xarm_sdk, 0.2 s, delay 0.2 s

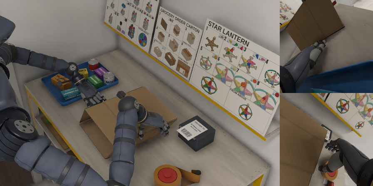R 555 -195 989, 0 0 -100, 100 -1 0, 70, tips 15 4 125, 21 89 125, 4 89 125, -12 90 122, -28 91 108. L 481 281 787, 6 -17 -98, -33 93 -18, 30, tips 56 -104 74, 27 -143 96, 4 -155 99, -18 -145 97, -39 -121 88. Base. Camera 28 -1054 1993, 38 69 -62, 88 -48 0
right.set_servo_cartesian([555.1, -195.1, 988.7, 180.0, 0.0, 89.5])
right.set_gripper_position(621)
right.move_thumb(15.3, 4.1, 124.8)
right.move_index(21.3, 89.2, 125.4)
right.move_middle(4.0, 89.4, 125.4)
right.move_ring(-12.5, 89.8, 121.7)
right.move_little(-27.6, 91.4, 108.2)
left.set_servo_cartesian([480.6, 281.4, 786.8, -169.8, 0.2, -160.1])
left.set_gripper_position(267)
left.move_thumb(55.6, -104.1, 74.2)
left.move_index(26.8, -143.4, 96.1)
left.move_middle(4.2, -155.1, 99.5)
left.move_ring(-17.7, -145.0, 97.0)
left.move_little(-39.2, -120.7, 88.1)
base.move(0.0, 0.0, 0.0)

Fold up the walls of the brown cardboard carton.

right.set_servo_cartesian([554.2, -181.1, 985.2, 180.1, 0.0, 89.5])
right.set_gripper_position(623)
right.move_thumb(15.4, 4.8, 124.8)
right.move_index(21.8, 89.7, 125.7)
right.move_middle(4.0, 89.3, 125.4)
right.move_ring(-12.5, 89.6, 121.7)
right.move_little(-27.2, 91.5, 108.2)
left.set_servo_cartesian([479.9, 279.4, 783.5, -171.1, -0.2, -160.3])
left.set_gripper_position(245)
left.move_thumb(55.5, -104.2, 74.1)
left.move_index(26.9, -143.7, 96.6)
left.move_middle(4.2, -150.1, 105.5)
left.move_ring(-18.0, -144.5, 97.7)
left.move_little(-39.6, -122.6, 85.2)
